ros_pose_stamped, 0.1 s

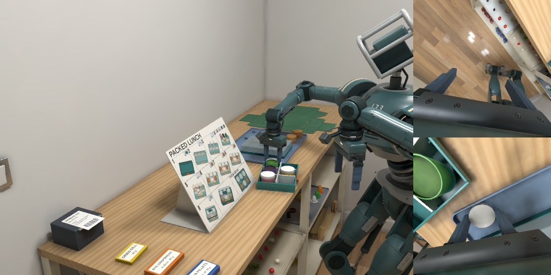R 392 -304 18, 0 -2 -100, 68 -73 1, 55. L 337 327 220, 0 0 -100, 0 -100 0, 110. Base. Camera 841 1389 751, -8 -94 -34, -99 10 -3
right_pose: {position: {x: 0.3920, y: -0.3042, z: 0.0178}, orientation: {x: 0.930, y: 0.367, z: -0.002, w: 0.008}}
right_gripper: {position: 0.0549}
left_pose: {position: {x: 0.3365, y: 0.3275, z: 0.2202}, orientation: {x: 1.000, y: 0.000, z: 0.001, w: 0.002}}
left_gripper: {position: 0.1100}
base: {forward: 0.0000, left: 0.0000, turn_left: 0.000}

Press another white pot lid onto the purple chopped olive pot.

right_pose: {position: {x: 0.3921, y: -0.3042, z: 0.0176}, orientation: {x: 0.930, y: 0.367, z: -0.001, w: 0.008}}
right_gripper: {position: 0.0445}
base: {forward: -0.0002, left: 0.0000, turn_left: 0.000}
